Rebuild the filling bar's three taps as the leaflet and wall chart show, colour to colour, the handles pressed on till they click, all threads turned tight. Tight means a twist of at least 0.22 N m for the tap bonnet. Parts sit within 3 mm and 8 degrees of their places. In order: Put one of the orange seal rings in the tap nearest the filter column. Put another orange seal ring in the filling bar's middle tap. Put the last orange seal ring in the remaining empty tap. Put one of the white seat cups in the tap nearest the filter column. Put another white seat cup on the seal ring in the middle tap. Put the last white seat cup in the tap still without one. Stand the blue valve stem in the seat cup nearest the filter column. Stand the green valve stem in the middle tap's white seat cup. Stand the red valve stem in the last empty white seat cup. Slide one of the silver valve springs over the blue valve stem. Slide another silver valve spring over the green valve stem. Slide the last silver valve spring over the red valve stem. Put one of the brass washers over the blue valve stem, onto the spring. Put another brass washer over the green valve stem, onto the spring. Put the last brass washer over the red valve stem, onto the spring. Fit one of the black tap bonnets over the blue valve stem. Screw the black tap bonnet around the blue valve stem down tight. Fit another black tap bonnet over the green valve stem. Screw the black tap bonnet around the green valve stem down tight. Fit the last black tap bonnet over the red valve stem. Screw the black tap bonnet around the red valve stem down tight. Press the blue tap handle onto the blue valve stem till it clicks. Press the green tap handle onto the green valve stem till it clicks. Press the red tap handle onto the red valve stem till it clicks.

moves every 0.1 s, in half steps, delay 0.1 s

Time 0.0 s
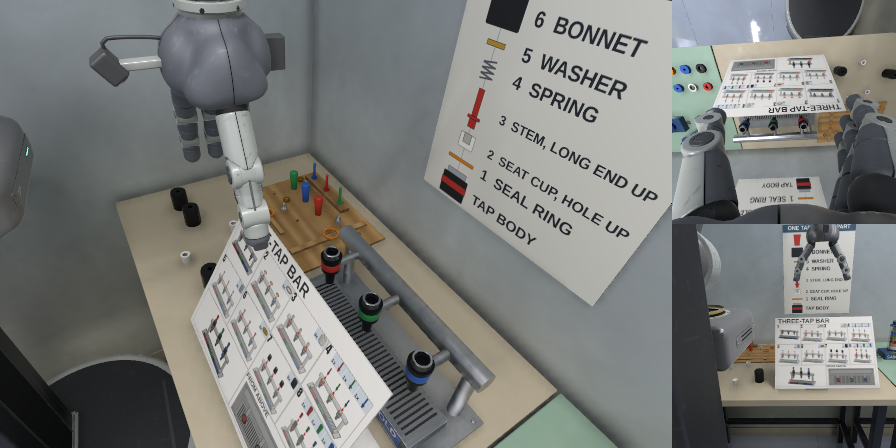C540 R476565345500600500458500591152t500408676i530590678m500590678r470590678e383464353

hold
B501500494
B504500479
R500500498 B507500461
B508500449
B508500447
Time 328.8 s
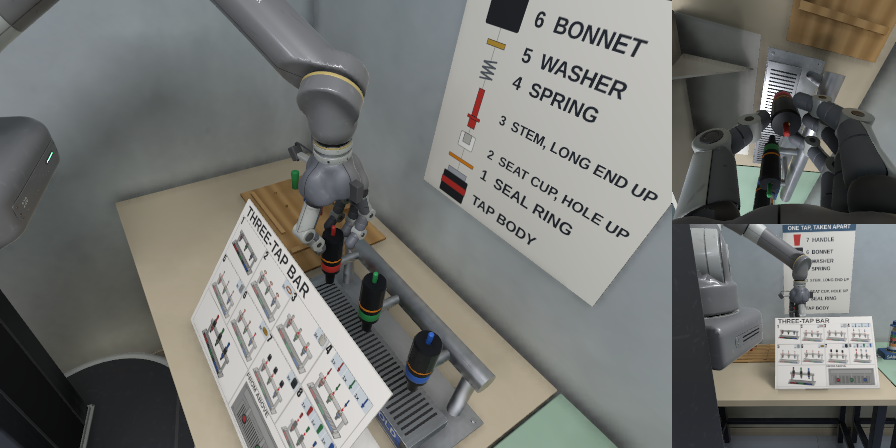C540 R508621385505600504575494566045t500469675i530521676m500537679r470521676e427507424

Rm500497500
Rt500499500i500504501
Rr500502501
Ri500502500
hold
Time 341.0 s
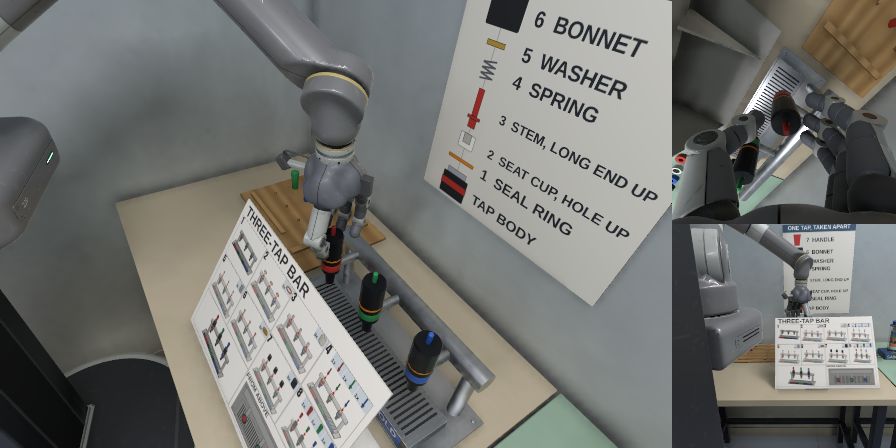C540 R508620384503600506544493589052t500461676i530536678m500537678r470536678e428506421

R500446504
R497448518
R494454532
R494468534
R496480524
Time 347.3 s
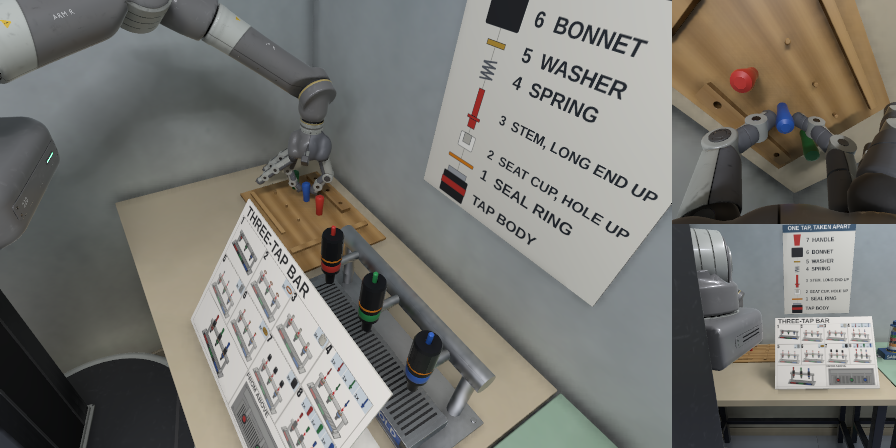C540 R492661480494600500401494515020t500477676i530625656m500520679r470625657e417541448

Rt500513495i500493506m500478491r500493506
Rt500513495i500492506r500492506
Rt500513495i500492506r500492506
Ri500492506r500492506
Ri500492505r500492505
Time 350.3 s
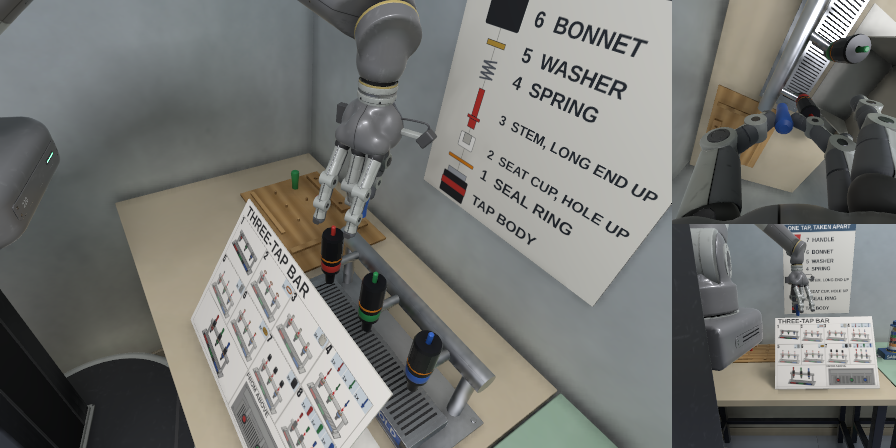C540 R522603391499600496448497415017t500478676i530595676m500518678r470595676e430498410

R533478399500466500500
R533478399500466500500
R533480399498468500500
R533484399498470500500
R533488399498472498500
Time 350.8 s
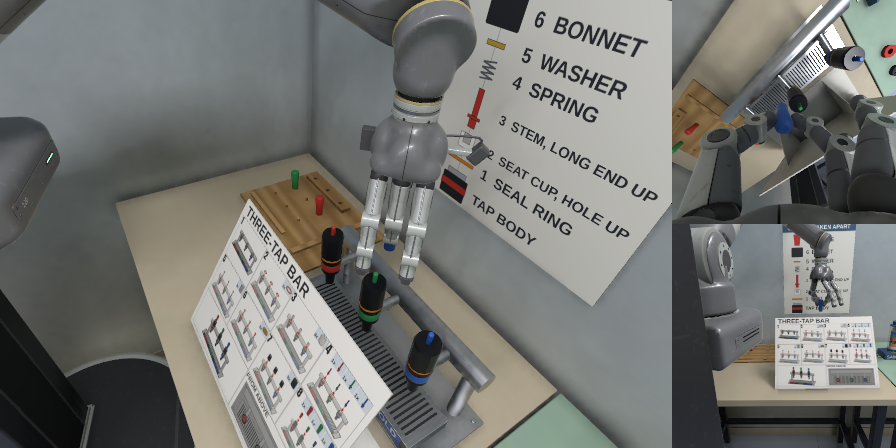C540 R531597363500600495479495402017t500478676i530595676m500518678r470595676e439500395

R533492399500474498500
R533494399500476500500
R531504404498480500500
R528514416498484498500
R518520445500488498500
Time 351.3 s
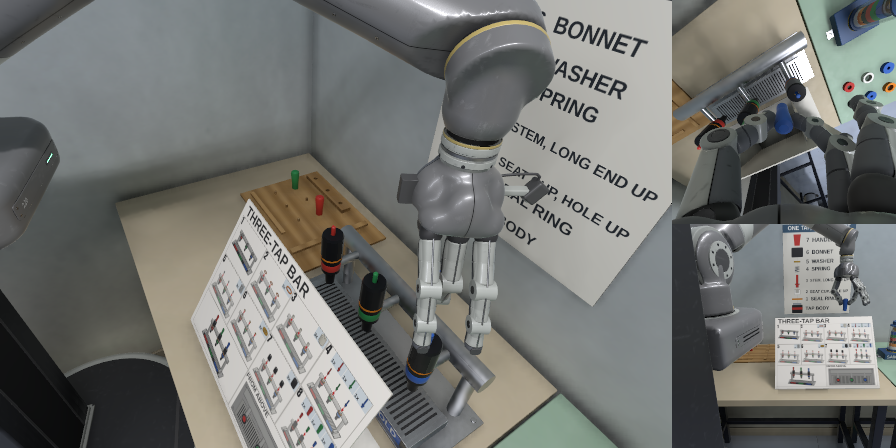C540 R540596335501600494502494400017t500478676i530595676m500518678r470595676e449507377

R510522473500494500500
R505514492
R502504498500500498500
hold
R498498500
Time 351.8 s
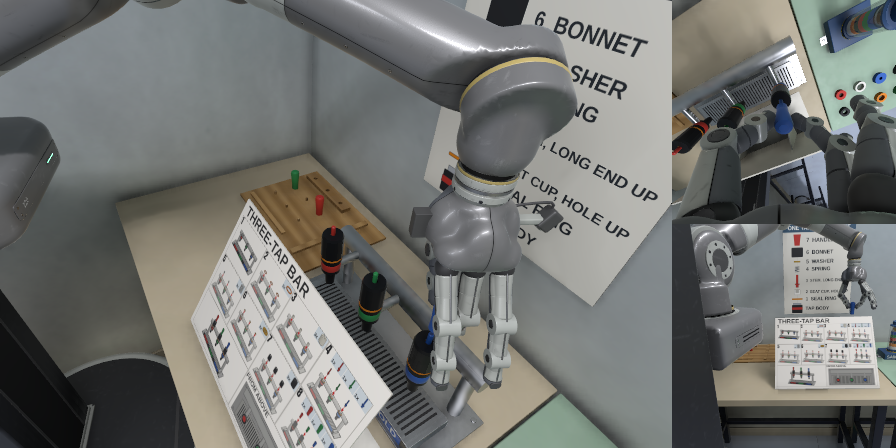C540 R542600329501600495506495400017t500478676i530595676m500518678r470595676e452512371

hold
hold
R498508502498500502500
R498516502496500504500
R500520502
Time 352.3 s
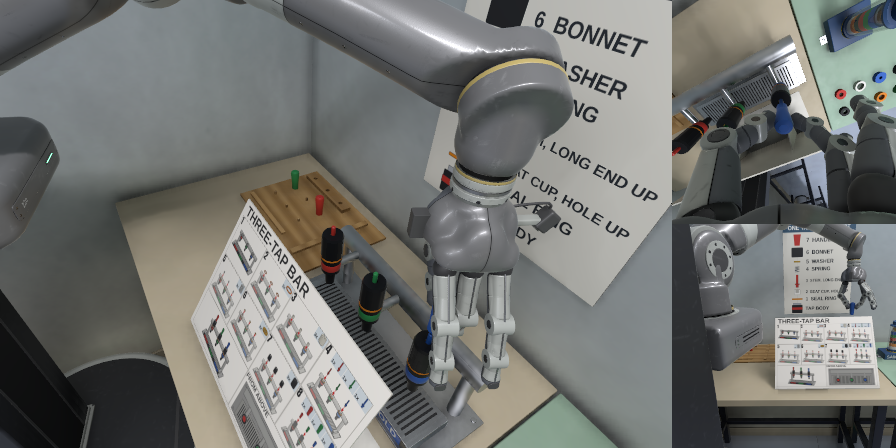C540 R542601330500600494506494400017t500478676i530595676m500518678r470595676e452512371

R502518500
R500516500
R500516500
R500516500
R500514500
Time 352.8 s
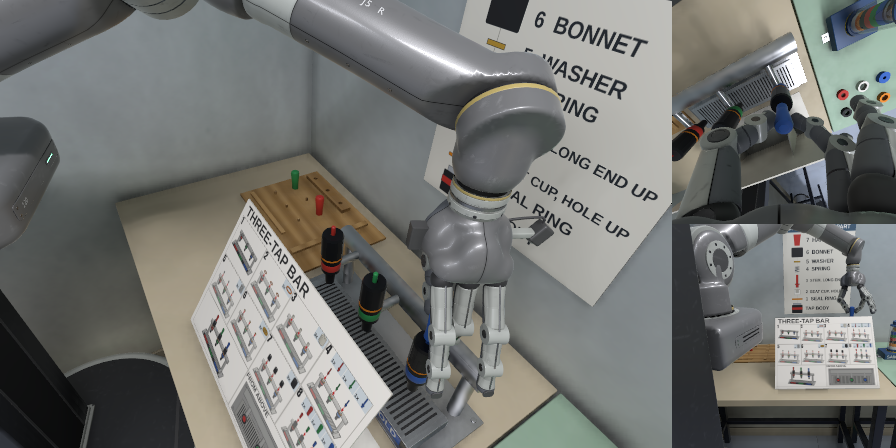C540 R542606330499600493506493400017t500478676i530595676m500518678r470595676e454515372

R498508500
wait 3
Rt500519492i500501499m500472487r500501500
Rt500522491m500468485
R500504500t500522490i500500499m500468484
R500510500r500499500
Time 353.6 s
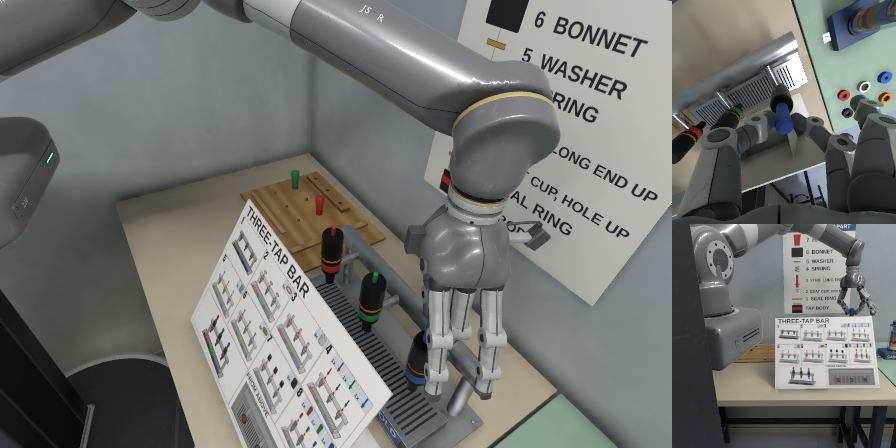C540 R542608330500600493506493400016t500478675i530595676m500518678r470596676e454516372

R500514500i500499500m500467484
R500518500
R500520500
hold
hold
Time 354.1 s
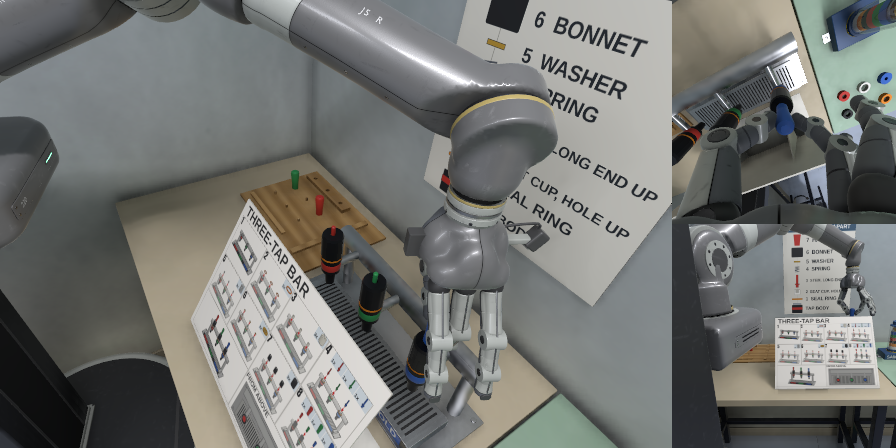C540 R542608330500600493506493400015t500480674i530594676m500518677r470594676e454516372

hold
R500510502
R500502500
R500496500
R500492500
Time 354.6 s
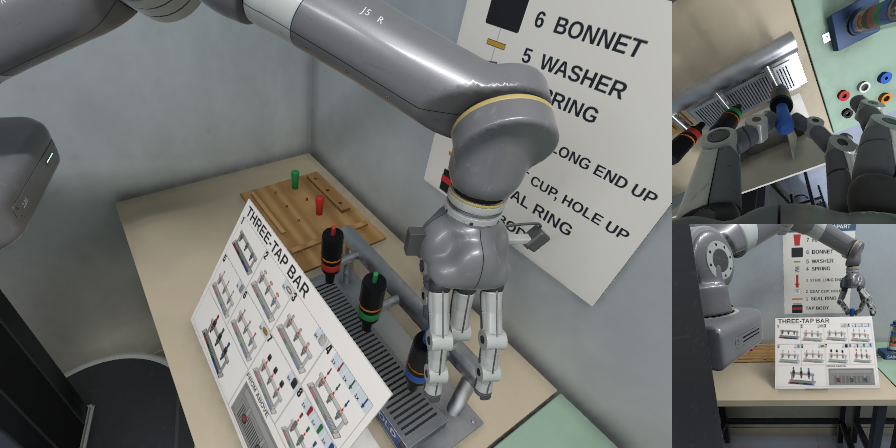C540 R542608330500600493506493400016t500479675i530594676m500518678r470595676e454516372

R500492502
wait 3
Rt500516494m500474489
Rt500505498m500491497
Rt500499500m500501500
R500494500t500498500m500502500
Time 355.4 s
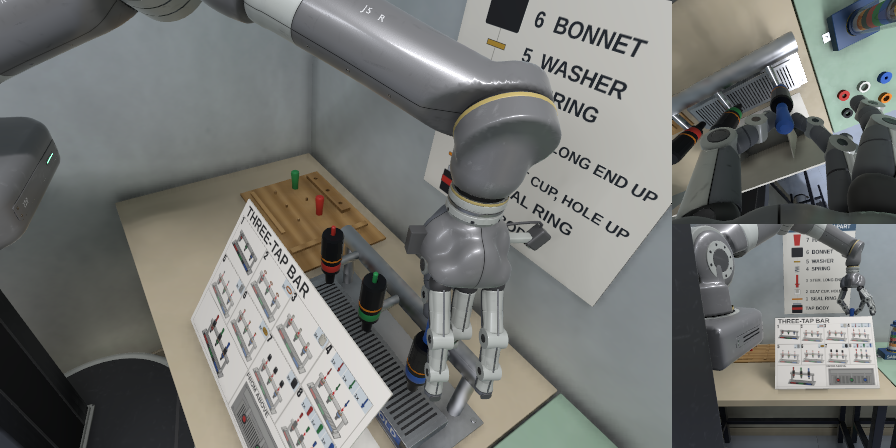C540 R542608330499600493506493400017t500478675i530594676m500518678r470595676e454516372

Rt500497500m500503500
Rt500496499m500503499
Rt500492500i500513493m500509499r500514493
Rt500494500i500522488m500507500r500520489
Rt500496501r500522486
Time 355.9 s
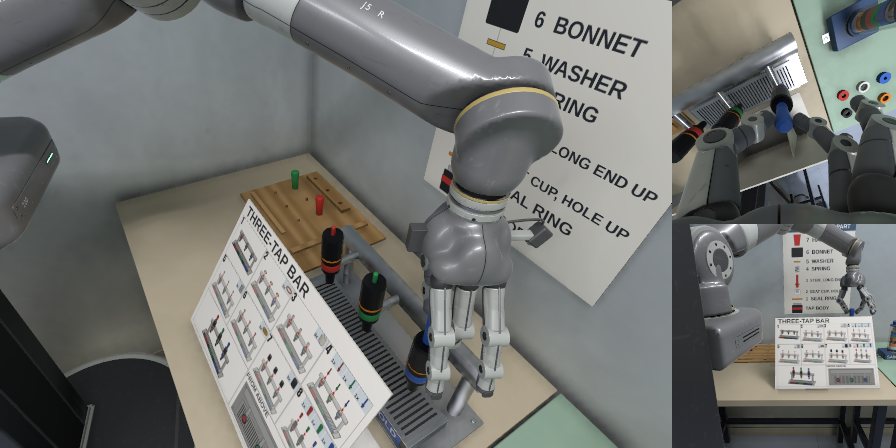C540 R542607330500600493506493400027t500473675i530597675m500524678r470597675e454516372

Ri500513492r500516489
R498498500i500511492r500511491
R498482500r500507495
R500464500i500506495
R500452504r500504497
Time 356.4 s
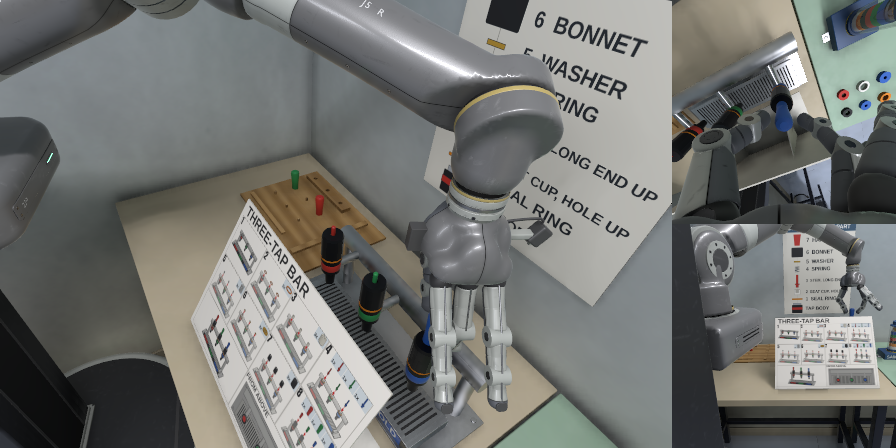C540 R542605330499600493506493400036t500469676i530622659m500529678r470621660e454515372

R495454510r500502498
R487466539
R475480570
R466494593500500502500r500503497
R465504601
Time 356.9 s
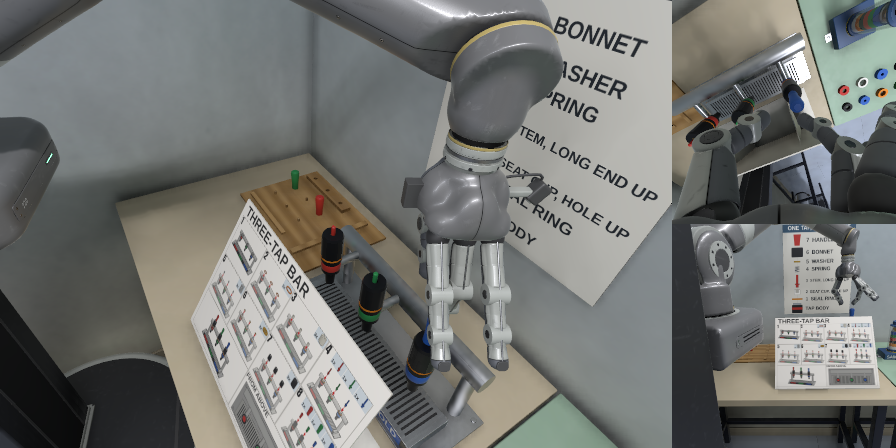C540 R539595338500600493506493400036t500469676i530624657m500529678r470622660e449507378

R465512601
R463516601
R461520603
R463522603
R463522601500502500500
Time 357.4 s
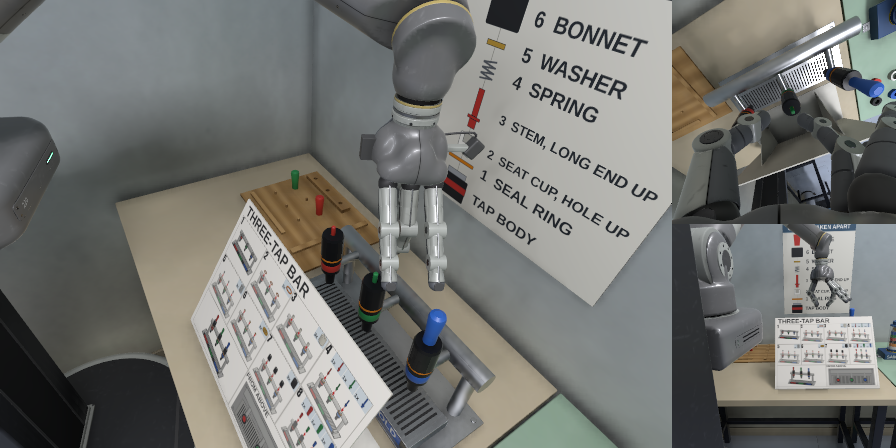C540 R529599367500600493506493400036t500469676i530624657m500529678r470622659e439499396

R463524601
R463526603
R465526603
R465528601
R463528599
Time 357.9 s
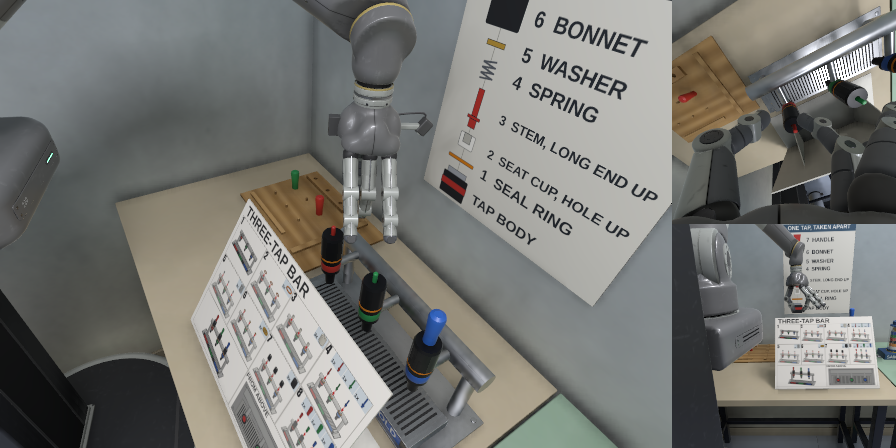C540 R519606395500600493505493400036t500469676i530624657m500529678r470622659e429497410

R463530599502502500500
R465530599
R463532599
R463534599
R465534599500500500500
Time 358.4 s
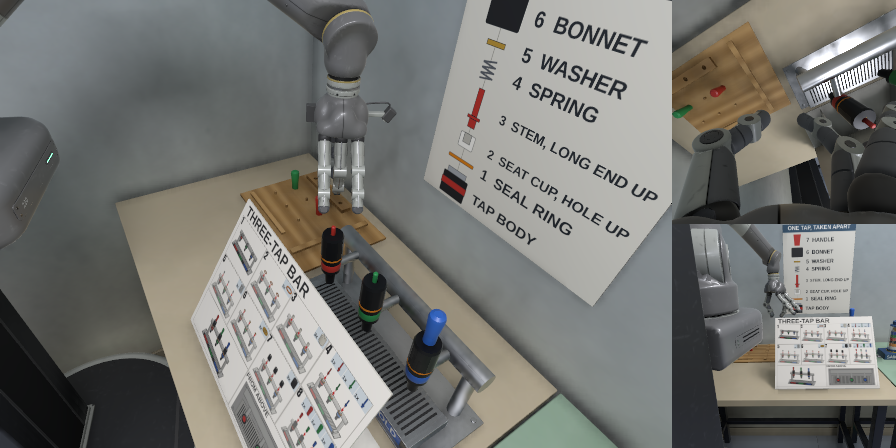C540 R508614423500600494504494400036t500469676i530624657m500529678r470622659e421499422

R465534599
R465534599
R465536599502502500500
R465538597
R466538595
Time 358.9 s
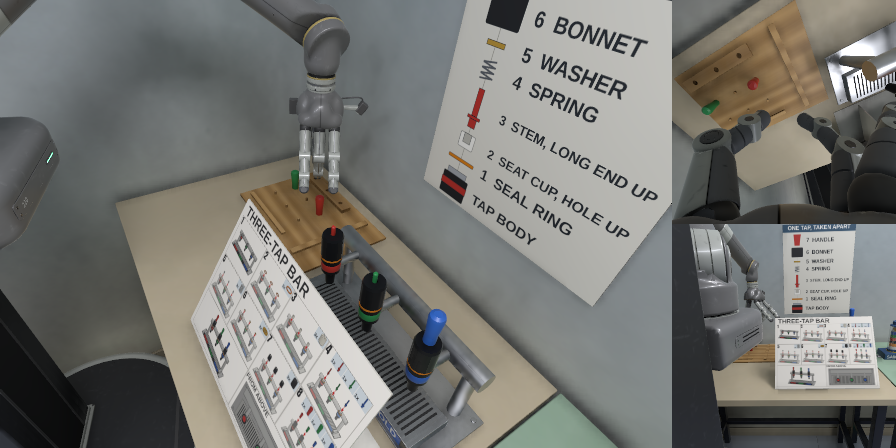C540 R498624451500600494503494400036t500469676i530624657m500529678r470622659e415506434

R467540597
R465542597
R464546595
R466548591
R470552582502502498500
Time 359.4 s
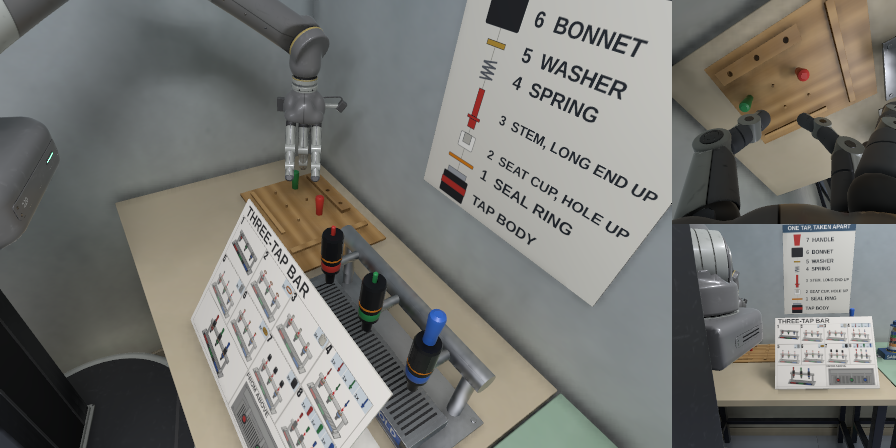C540 R489636478499600494503494400036t500469676i530624657m500529678r470622659e411519444

R475552572
R483544547
R492534525
R497518508
hold
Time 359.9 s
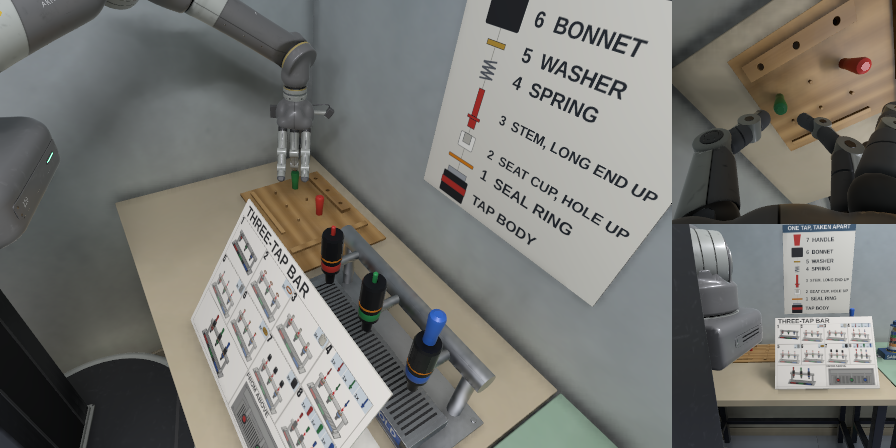C540 R483649494500600494502494400036t500469676i530624657m500529678r470622659e410533450

hold
hold
hold
R500516500
R498534498
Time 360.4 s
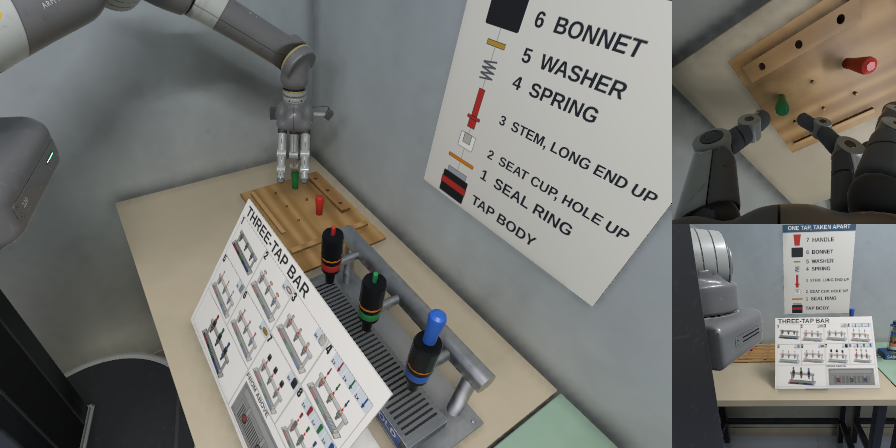C540 R483649494500600494502494400036t500469676i530624657m500529678r470622659e410533450

R498546498
R500544500
R500534500
R500522498
hold
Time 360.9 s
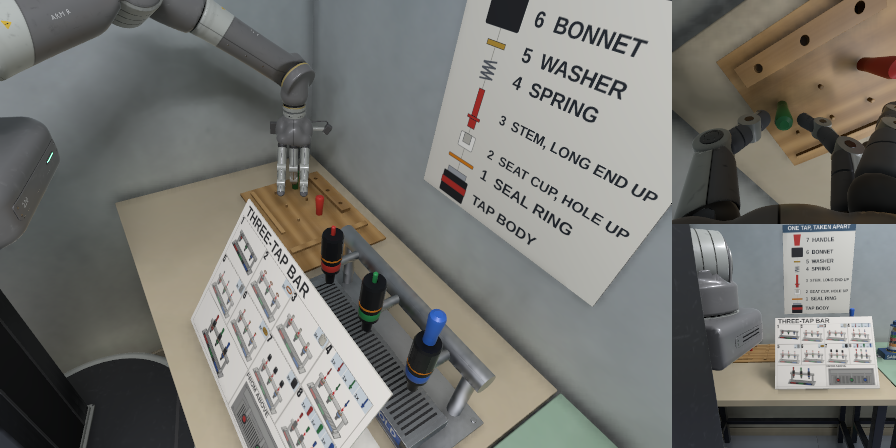C540 R482660494500600494502494400036t500469676i530624657m500529678r470622659e412540451

R500502500
hold
Rt500504500m500496500r500502498
Rt500512500m500488500
Rt500512500m500488500
Rt500502499m500497499
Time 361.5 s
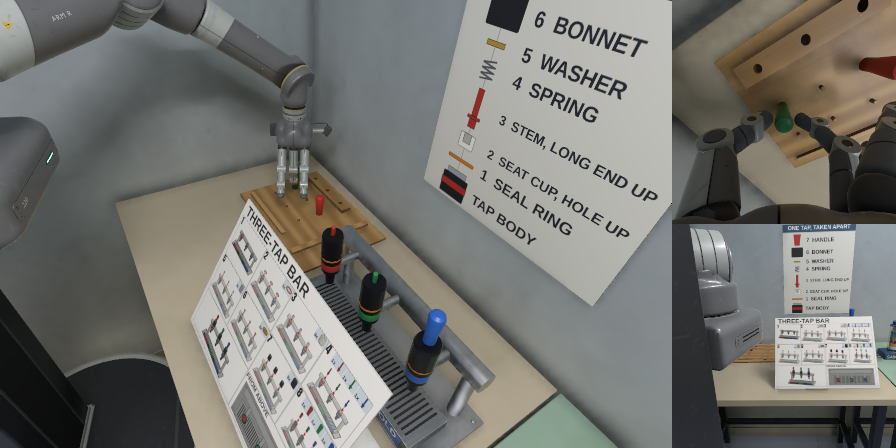C540 R482661494500600494502494400024t500475676i530624657m500522678r470621660e412541451

Rt500506498i500498502m500491497r500501499
Rt500510496i500494505m500483493r500498502
Rt500514495i500492507m500480492r500494505
Ri500492507r500492506
Ri500492506r500492506
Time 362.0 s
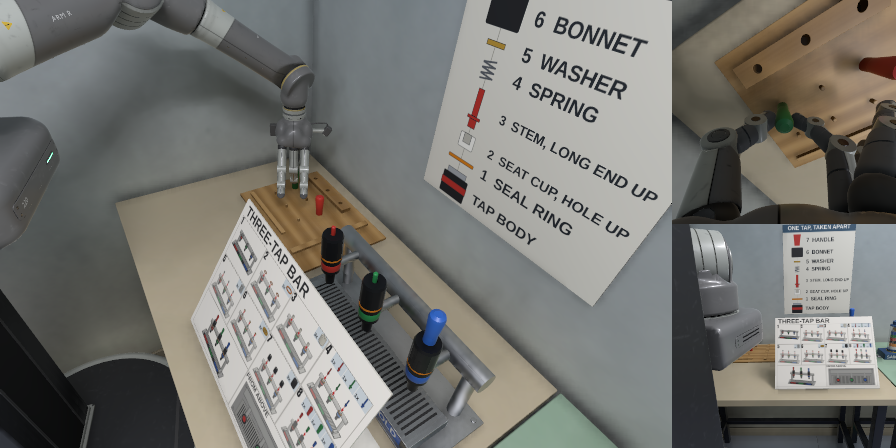C540 R482661494500600494502494400017t500478675i530618662m500518677r470617663e412541451

Ri500492506r500493505
Ri500493505r500494504
R500496500i500494504r500495503
R500482500i500498502r500496502
R502464496500498500500i500498501r500496502
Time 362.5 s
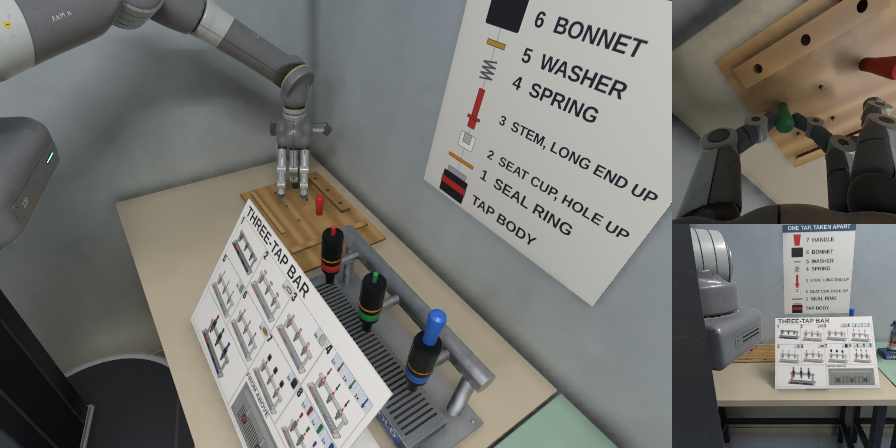C540 R482660494500600494502494400017t500479675i530608670m500519677r470607671e412540451

R505446484500494500500r500495503
R510434467500492502500i500499500r500494503
R516428447500488502500
R523428426500484500500
R526434414500482500500i500506496r500497501
